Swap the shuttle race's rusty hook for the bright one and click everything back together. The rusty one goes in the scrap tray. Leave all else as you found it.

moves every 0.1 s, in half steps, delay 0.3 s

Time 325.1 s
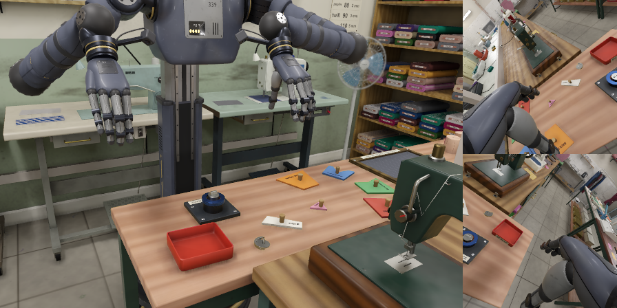C522 R445554428500600500544500410096t515488623i521606624m504606625r487607622l472604602e373542488 L534554474500600500457500590096t515512623i521394624m504394625r487393622l472396602e592520539

hold
Rm500498500
Ri498500500m500481499r500489501l500498501
Ri496500500m500456485r500458494l502476507
Ri495500500m502445462r502437467l506446496
Rm502460457r503450448l507439468
Ri498500500m502483470r502478457l505462455
Rl501489465
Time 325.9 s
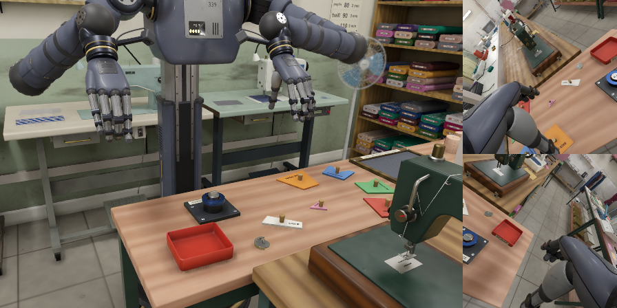C522 R445554428500600500544500410085t515488623i518605624m504571617r487576620l473588608e373542488 L534554474500600500457500590096t515512623i521394624m504394625r487393622l472396602e592520539

Rm500499494l500500486
Rt500501500i500499500m500500495r500501495l500502494
R506504502t500509501i500491501
R516510503t500514501i500488501
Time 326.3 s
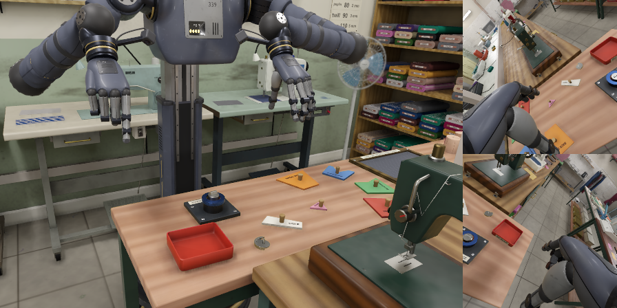C522 R445554428500600500544500410071t515488623i515605624m506543579r490539570l478538564e373542488 L534554474500600500457500590096t515512623i521394624m504394625r487393622l472396602e592520539

R527518505t500514499i500485495
R538526508t500512493i500486489
R542528509500498500500t500513485i500486483
R542528509t501510485i501489488
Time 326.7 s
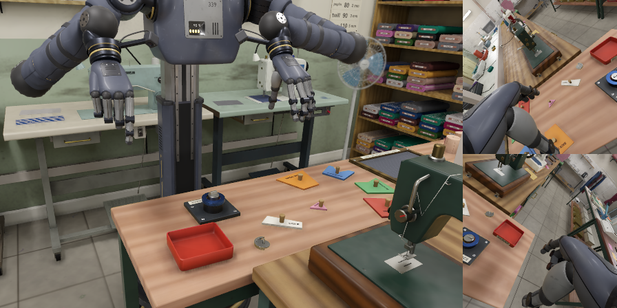C522 R448556428500600500544500410055t515499624i515594625m506544574r490540566l478539560e375543488 L534554474500600500457500590096t515512623i521394624m504394625r487393622l472396602e592520539

R542528509t501511489i501490494
R542528509t501512495i501491499
R541530511500498500500i502488500
R541530511t501509500i501492500
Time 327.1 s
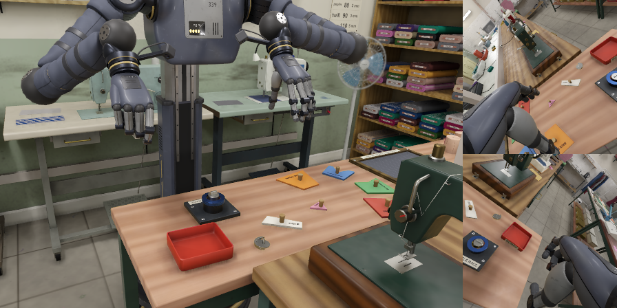C522 R456562430500600500544500410031t516514611i516577609m506544574r490540566l478539560e381547487 L534554474500600500457500590096t515512623i521394624m504394625r487393622l472396602e592520539

R542528509t501506500i501495500
R542528509498498499500t501505500i500497500
R542528509t500500499i500497499
R542528509t500503497i502490496m500500498r500500498l501500498
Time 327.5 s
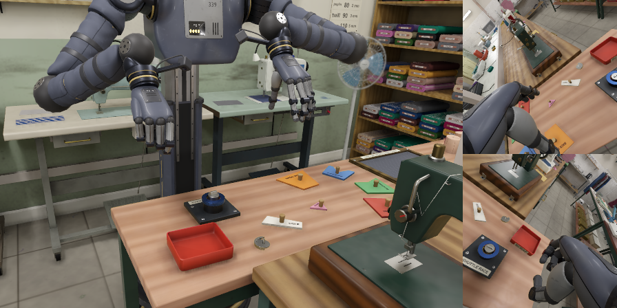C522 R466569432499600500545500411011t517527607i518564608m506543574r490540566l478539560e388552487 L534554474500600500457500590096t515512623i521394624m504394625r487393622l472396602e592520539

R542528509500498500500t500502500i500499500m501500500r500499500l501500500
R542530509t500501500i499500500m500500501
R542528509t500501501i499504502r500500501
R542528509
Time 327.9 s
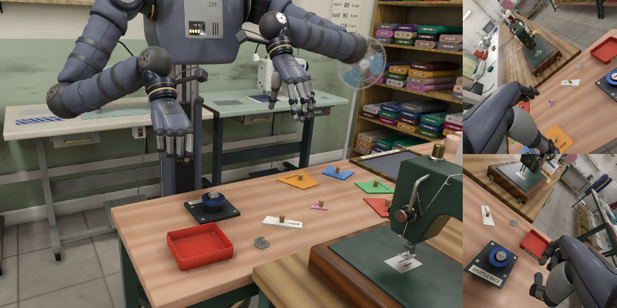C522 R475575434500600500546500411004t518531605i519557606m506543573r490540565l479539559e395556487 L534554474500600500457500590096t515512623i521394624m504394625r487393622l472396602e592520539

R540528508500498500500
R539528510
R535524509
R526518506
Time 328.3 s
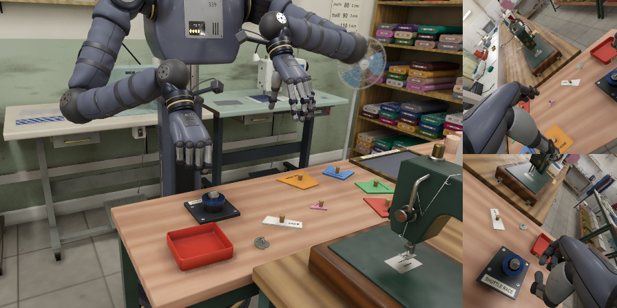C522 R485582436500600500547500412004t518533606i518560608m506543575r490540566l479539560e402559488 L534554474500600500457500590096t515512623i521394624m504394625r487393622l472396602e592520539

R515510505
R506504502
hold
hold
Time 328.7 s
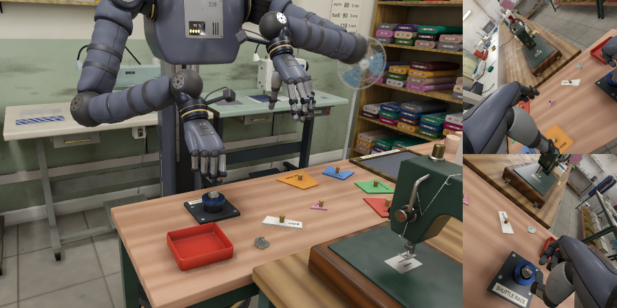C522 R491586438500600500548500412004t518533606i518561608m506543575r490540566l479539560e408562489 L534554474500600500457500590096t515512623i521394624m504394625r487393622l472396602e592520539

R500508500497500497500
R500518500494500498500
R498524499494500498500
R498524499493500496500
R498526499493500496500
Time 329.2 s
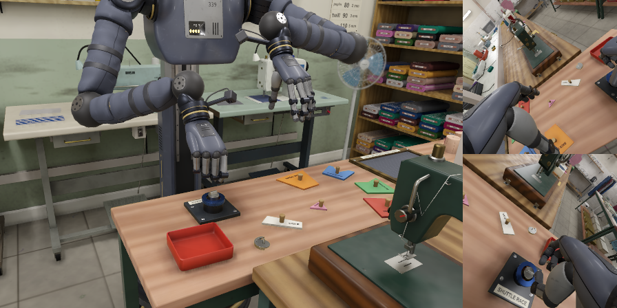C522 R492587438501600499548499412004t518533606i518561608m506543575r490540566l479539560e408562490 L534554474500600500457500590096t515512623i521394624m504394625r487393622l472396602e592520539

R500526500493500496500
R500522500494500495500
R500518503495500496500
R499514502
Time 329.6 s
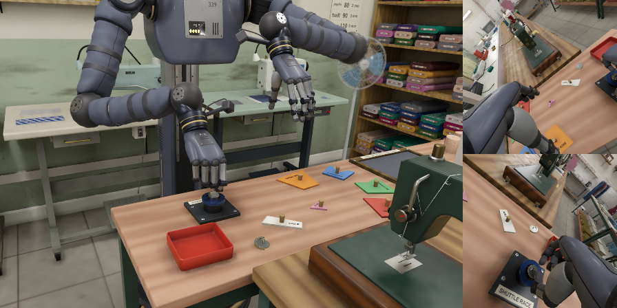C522 R492593437503600494548494412004t518533606i518561608m506543575r490540566l479539560e406564493 L534554474500600500457500590096t515512623i521394624m504394625r487393622l472396602e592520539

R500512500t500500501
hold
Rt500499502
hold
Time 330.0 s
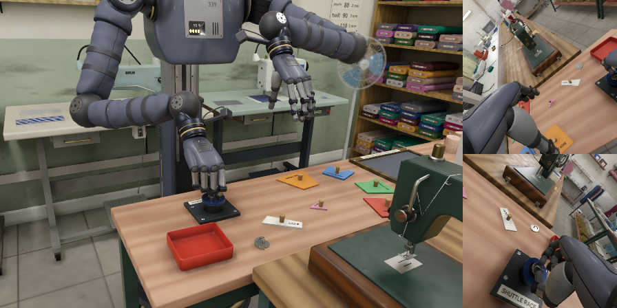C522 R492596437505599490547489413003t517534605i518561608m506543575r490540566l479539560e405564496 L534554474500600500457500590096t515512623i521394624m504394625r487393622l472396602e592520539

Rt500498503i499501500
Rt500502502i500496500
R500506500t500504502i500495500
R500500500
Rt501503501i501495500
Ri501495500
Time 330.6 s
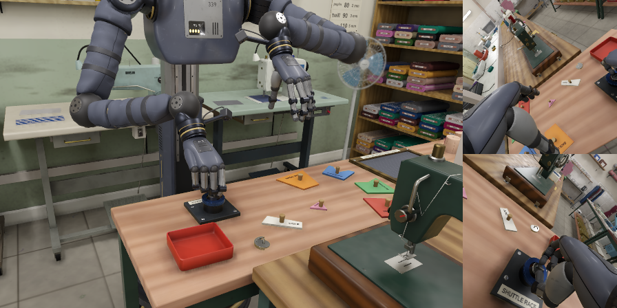C522 R492596437505599490547489413003t517534605i518560608m506543575r490540566l479539560e405564496 L534554474500600500457500590096t515512623i521394624m504394625r487393622l472396602e592520539

Rt501502500i501495500
Rt500502500i500501499
R499502502t500501499i500496498
Rt501508494i502489493m500500497r500500498l500500498
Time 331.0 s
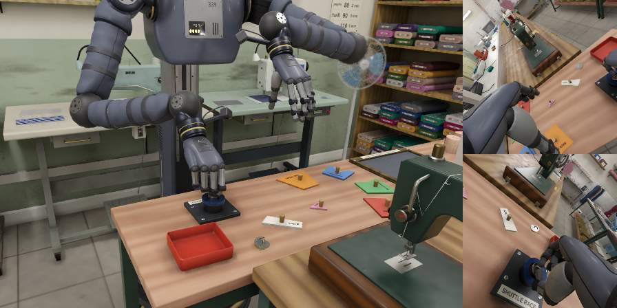C522 R492596437505599490547489413000t517537606i519555608m506543574r490540566l479539560e405564496 L534554474500600500457500590096t515512623i521394624m504394625r487393622l472396602e592520539

R500500500t502514491i503483489r500500497
Rt502516489i504482487m500500497r500500497l501500497
Rt502518489i504481487m500500497r500500497
Rm500500497r500500497l501500498
R500498503i504481486m500500497r500500497l500500498
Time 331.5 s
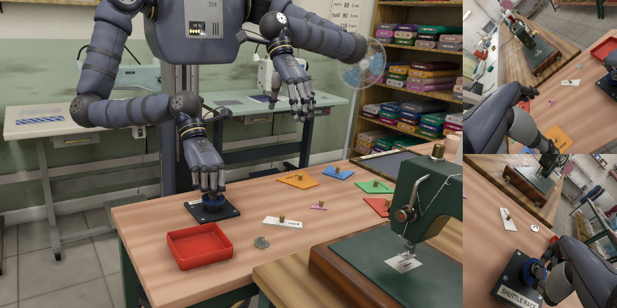C522 R492596437505599491547489412000t518538605i519553608m506543572r490540564l479539558e405564496 L534554474500600500457500590096t515512623i521394624m504394625r487393622l472396602e592520539

R499496504m500500497r500500497l500500498
R497494503
R499490502t503518487m500500497r500501497l500501498
R500490500
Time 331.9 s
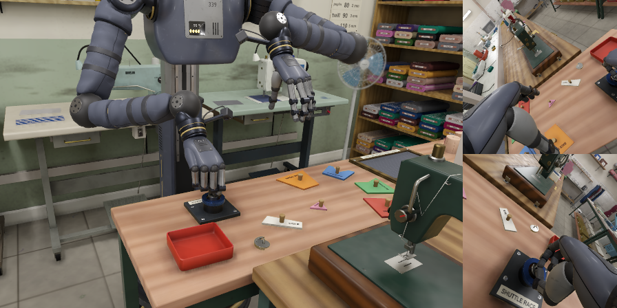C522 R492596437505599491547489412000t518539606i519553609m506543568r490540561l479540555e405564496 L534554474500600500457500590096t515512623i521394624m504394625r487393622l472396602e592520539

R500488500m500500497l500501498
R500484500
R501484498502500501500m500501498r500501499l500501498
R500482497507500504500
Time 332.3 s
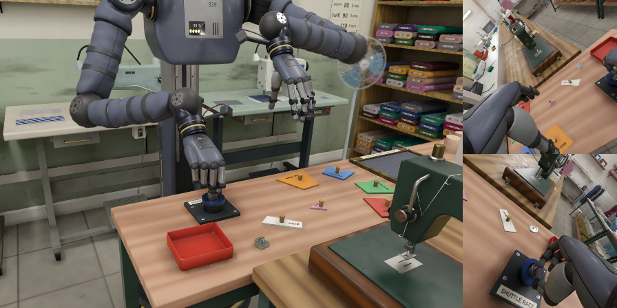C522 R492594438505599491547489413000t517538606i519553609m506544565r490541558l478541553e405564495 L534554474500600500457500590096t515512623i521394624m504394625r487393622l472396602e592520539

R501478498509500505500
R501478498509500505500m500501500r499501499
R500482500509500505500
R500488500
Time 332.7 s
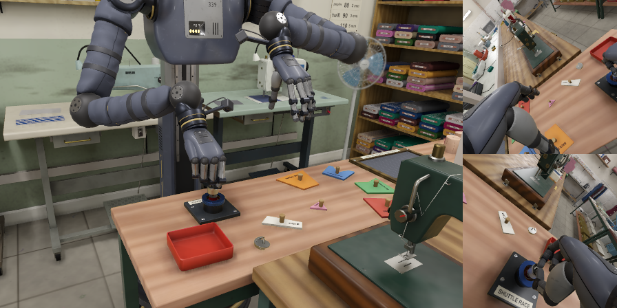C522 R492590437503600494547493412000t517538606i519553609m506544563r490541557l478542551e406564494 L534554474500600500457500590096t515512623i521394624m504394625r487393622l472396602e592520539

R500492500503500503500
R500496500
hold
hold
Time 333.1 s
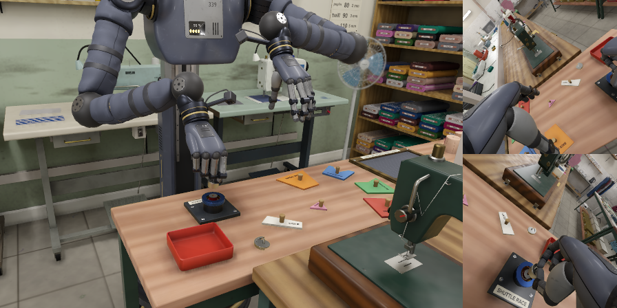C522 R492587438500600499547499412000t517538606i519553609m506545563r490542556l478542551e409562490 L534554474500600500457500590096t515512623i521394624m504394625r487393622l472396602e592520539

R506502492500496500500
R513504482501494498500
R524508465501490498500
R534512450500488500500
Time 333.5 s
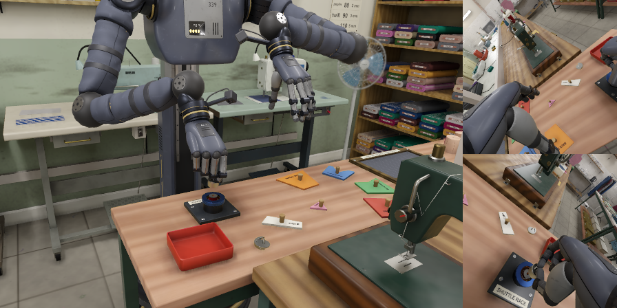C522 R492587437500600499548500412000t517538606i519553609m506545563r490542556l478542551e409562490 L534554474500600500457500590096t515512623i521394624m504394625r487393622l472396602e592520539

R538518446500488500500
R536522449500488500500
R528528458500488500500
R521536466498490499500
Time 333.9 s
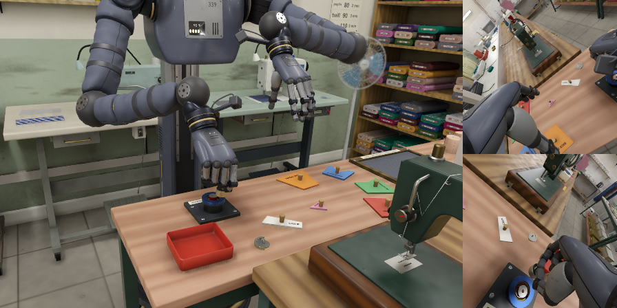C522 R498589429500600500555500416000t517538606i519553609m506545563r490542556l478542551e414560485 L534554474500600500457500590096t515512623i521394624m504394625r487393622l472396602e592520539

R514544478498490499500e511494491
R509546487498490499500
R504536493498494499500
R503524500
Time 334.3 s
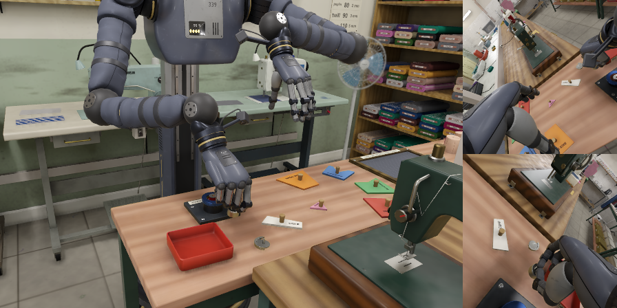C522 R504596420500600500562500421000t517538606i519553609m506545563r490542556l478542551e420558481 L534554474500600500457500590096t515512623i521394624m504394625r487393622l472396602e592520539

R500514503500498500500
R499508502
hold
hold
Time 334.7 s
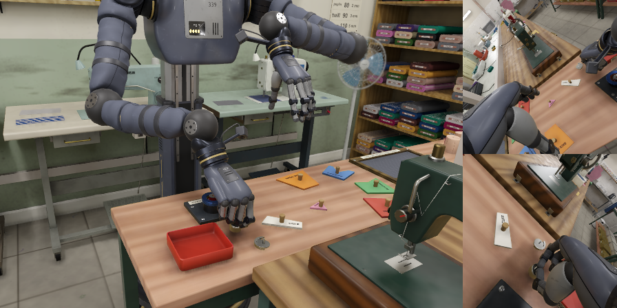C522 R505603419500600500565500424000t517538606i519553609m506545563r490542556l478542551e421558480 L534554474500600500457500590096t515512623i521394624m504394625r487393622l472396602e592520539

Rt501510494i502490493
R500500500t500499500i500499500
Rt500498500i500501500
R500498500t500497500i500503500
Rt500496500i499505500
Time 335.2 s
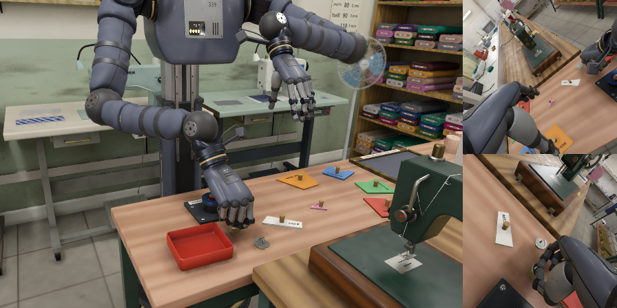C522 R505604419500600500565500424000t517538606i519553609m506545563r490542556l478542551e421558481 L534554474500600500457500590096t515512623i521394624m504394625r487393622l472396602e592520539

R500496500t500493500i499510500m500499503r500499502l500499501
R500490500t500490499i498514499m500499506r500498506l501497503
R499482502t500492500r500499505l501498505
R496470505m500500506
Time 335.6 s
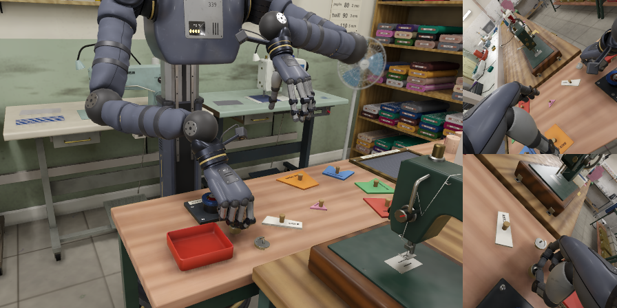C522 R505604419500600500565500424002t517534606i519557609m506545563r490542556l478542551e421558480 L534554474500600500457500590096t515512623i521394624m504394625r487393622l472396602e592520539

R491460511t500498501m500500505r500500502l500500502
R484462525m500499505r500500502l500501503
R473472540r500500502
R463484553r500500502
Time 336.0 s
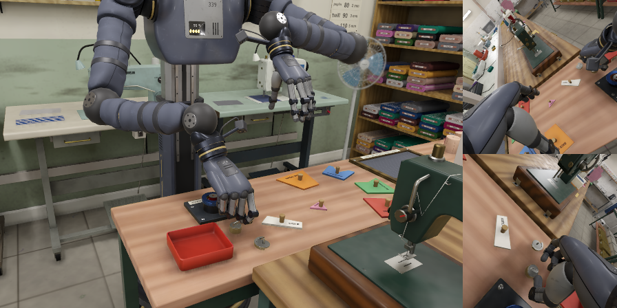C522 R504599419500600500565500424016t517525606i517569608m506544570r490541561l479539555e420557480 L534554474500600500457500590096t515512623i521394624m504394625r487393622l472396602e592520539

R458494562r500500502l500500501
R461508558r500500502
R468518547
R481522528l501499501
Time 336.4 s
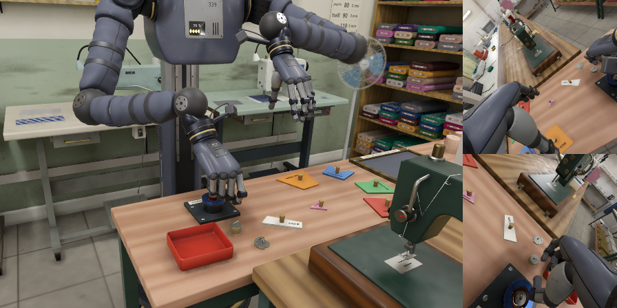C522 R498593429500600500565500424016t517525606i517569608m506543574r490540564l478540558e413559483 L534554474500600500457500590096t515512623i521394624m504394625r487393622l472396602e592520539

R494522510
R500516503
R502508501
hold
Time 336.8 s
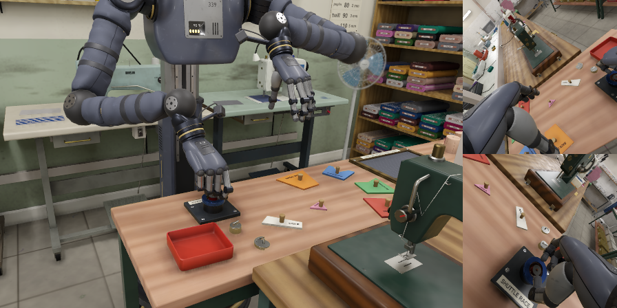C522 R492597438500600500565500424016t517525606i517569608m506543574r490540566l479539559e404561490 L534554474500600500457500590096t515512623i521394624m504394625r487393622l472396602e592520539

R499504502
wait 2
Rt500505500i500496501
hold
Ri500495500
Ri501495500
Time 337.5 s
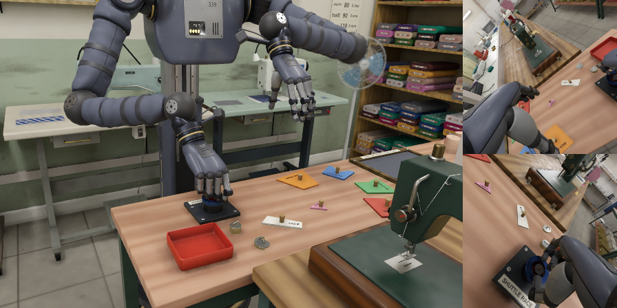C522 R492598438500600500565500424016t517525606i517569607m506543574r490540566l479539559e404561490 L534554474500600500457500590096t515512623i521394624m504394625r487393622l472396602e592520539

Ri500495500
Rt500501500i500495500
Rt500503500i500495500
hold
